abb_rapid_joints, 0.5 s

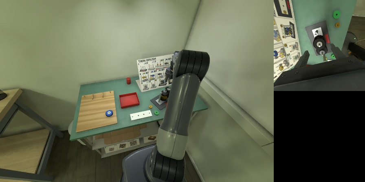R joints 32 44 63 0 73 39, 524 -287 1002, -1 0 -100, -94 -33 1, 76. Torso joints 516. Base. Head -16 46. Camera 19 131 1543, 67 -19 -72, -28 -96 0
MoveAbsJ [31.7,44.4,62.6,-0.1,73.4,38.9], vmax, fine, tool0;
g_MoveTo 75.8;
Set_torso [516.5];
Set_base [0.0,0.0,0.0];
Set_head [-16.0,46.0];

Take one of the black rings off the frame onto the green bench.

MoveAbsJ [31.8,45.0,63.5,0.0,71.8,38.9], vmax, fine, tool0;
Set_head [-16.1,45.9];
